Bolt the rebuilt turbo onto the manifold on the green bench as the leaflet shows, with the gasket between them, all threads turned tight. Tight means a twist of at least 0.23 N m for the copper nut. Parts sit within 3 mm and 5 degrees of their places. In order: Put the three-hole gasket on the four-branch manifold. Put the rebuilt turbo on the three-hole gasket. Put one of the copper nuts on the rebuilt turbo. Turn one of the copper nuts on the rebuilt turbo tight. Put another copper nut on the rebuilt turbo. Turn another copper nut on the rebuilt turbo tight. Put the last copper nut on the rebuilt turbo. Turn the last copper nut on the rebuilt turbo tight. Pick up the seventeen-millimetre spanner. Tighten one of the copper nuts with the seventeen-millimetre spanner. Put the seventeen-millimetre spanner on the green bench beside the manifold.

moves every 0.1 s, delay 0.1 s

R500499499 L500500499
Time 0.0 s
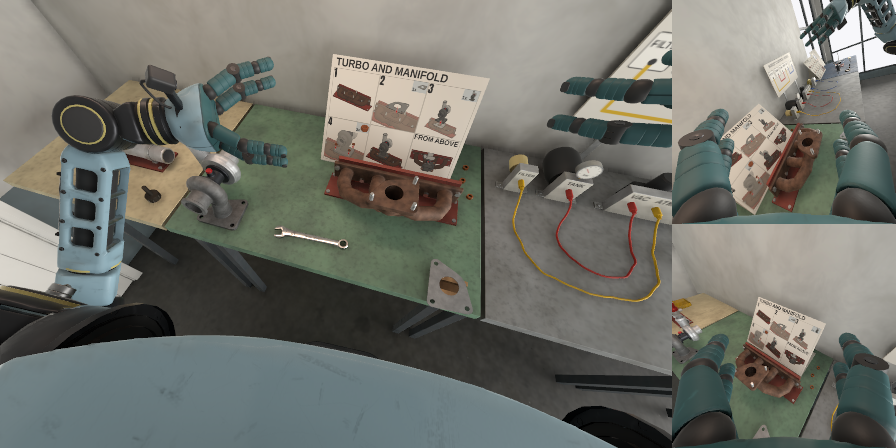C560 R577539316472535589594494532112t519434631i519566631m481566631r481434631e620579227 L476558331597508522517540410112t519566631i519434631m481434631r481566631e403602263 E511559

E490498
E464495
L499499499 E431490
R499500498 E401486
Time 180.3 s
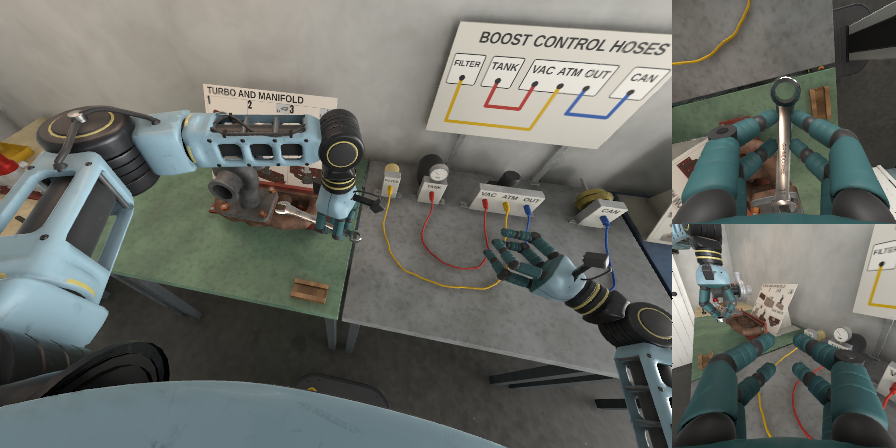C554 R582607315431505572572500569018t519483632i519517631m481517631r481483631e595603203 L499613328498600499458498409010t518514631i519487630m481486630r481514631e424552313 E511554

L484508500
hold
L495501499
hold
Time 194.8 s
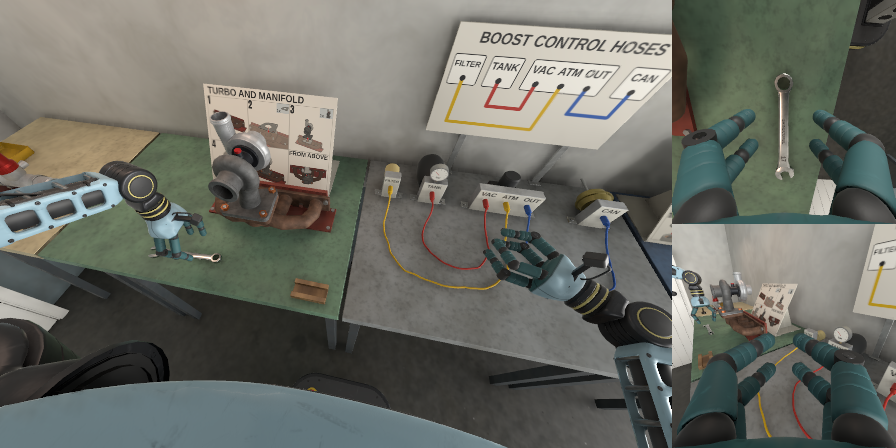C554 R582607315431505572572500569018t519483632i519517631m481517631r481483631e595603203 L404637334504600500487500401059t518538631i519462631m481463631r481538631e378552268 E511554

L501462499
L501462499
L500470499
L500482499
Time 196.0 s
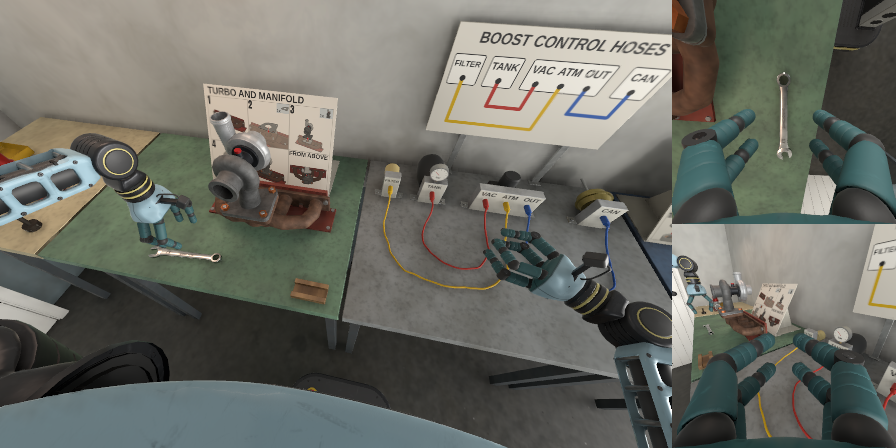C554 R582607315431505572572500569018t519483632i519517631m481517631r481483631e595603203 L404623334504600500487500401059t518538631i519462631m481462631r481538631e376550264 E511554

hold
hold
hold
hold
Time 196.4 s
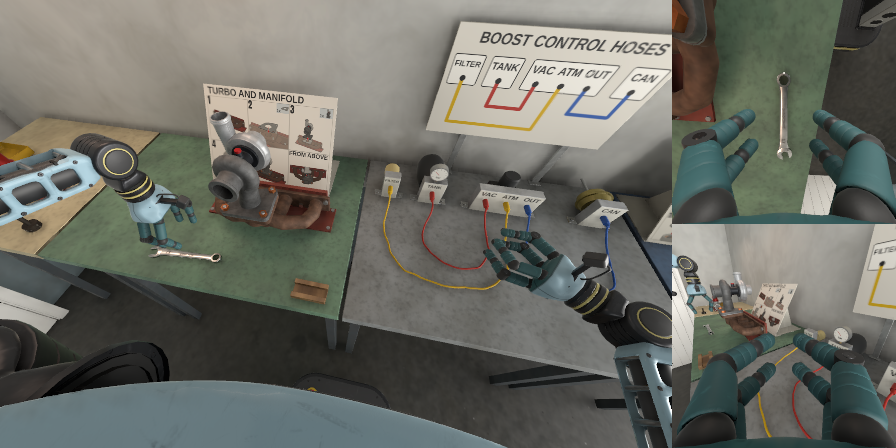C554 R582607315431505572572500569018t519483632i519517631m481517631r481483631e595603203 L404623334504600500487500401059t518538631i519462631m481462631r481538631e376550264 E511554

done
